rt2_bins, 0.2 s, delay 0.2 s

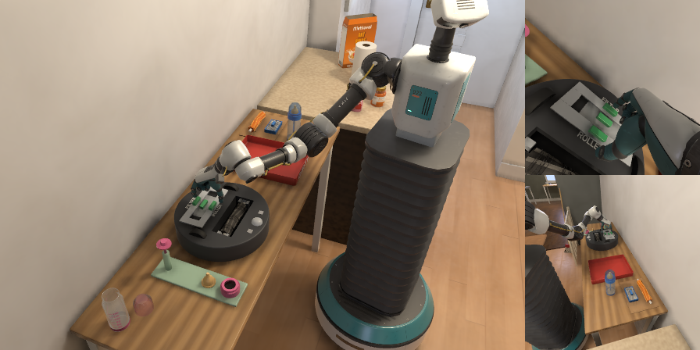R 569 -523 124, -1 0 -100, 30 -95 0, 55, tips 15 -1 124, 15 94 125, 6 43 72, -10 40 61, -22 40 56. Base. Camera 1418 244 1126, -66 -42 -62, -54 84 1

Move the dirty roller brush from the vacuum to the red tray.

0 125 141 128 129 128 154 109 128 128 128 128 128 128 128 128 129 128 128 129 128 128 128 128 128 128
